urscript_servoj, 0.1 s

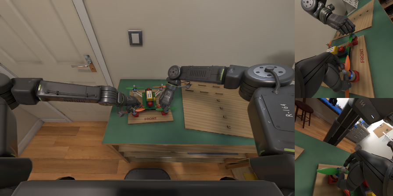R joints 95 30 -114 84 134 -79 -110, 454 -110 92, 0 0 -100, -87 49 0, 12, tips 14 22 90, 15 56 92, 5 36 62, -8 34 56, -18 33 50. L joints 98 46 -119 124 56 -37 43, 442 77 91, 0 0 -100, -63 78 0, 9, tips 15 -24 91, 15 -54 92, 5 -36 62, -8 -34 56, -18 -33 49. Torso joints 761. Base. Head 0 50. Camera 132 0 567, 64 0 -77, 0 -100 0
servoj([1.6498, 0.5279, -1.9892, 1.4616, 2.3337, -1.3707, -1.9200]) # right
rq_move(219) # right
set_thumb([0.014, 0.022, 0.090]) # right
set_index([0.015, 0.056, 0.092]) # right
set_middle([0.005, 0.036, 0.062]) # right
set_ring([-0.008, 0.034, 0.056]) # right
set_little([-0.018, 0.033, 0.050]) # right
servoj([1.7191, 0.8109, -2.0711, 2.1572, 0.9734, -0.6492, 0.7490]) # left
rq_move(227) # left
set_thumb([0.015, -0.024, 0.091]) # left
set_index([0.015, -0.054, 0.092]) # left
set_middle([0.005, -0.036, 0.062]) # left
set_ring([-0.008, -0.034, 0.056]) # left
set_little([-0.018, -0.033, 0.049]) # left
set_torso([0.761])
set_base([0.000, 0.000, 0.0000])
set_head([0.0016, 0.8709])

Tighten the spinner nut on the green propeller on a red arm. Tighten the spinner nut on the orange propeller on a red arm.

rq_move(217) # right
set_middle([0.005, 0.037, 0.062]) # right
set_little([-0.017, 0.033, 0.049]) # right
servoj([1.7195, 0.8107, -2.0716, 2.1566, 0.9747, -0.6484, 0.7473]) # left
rq_move(237) # left
set_thumb([0.014, -0.023, 0.090]) # left
set_index([0.015, -0.048, 0.092]) # left
set_base([0.000, 0.000, -0.0001])
